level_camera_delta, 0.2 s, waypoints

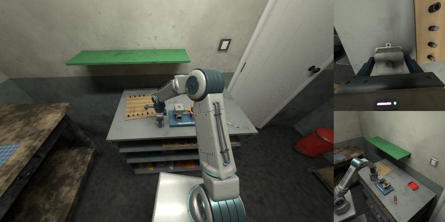R -48 649 519, 0 100 0, -4 0 100, 80. Camera 672, 0 72 69, 100 0 0

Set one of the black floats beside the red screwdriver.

R500479500
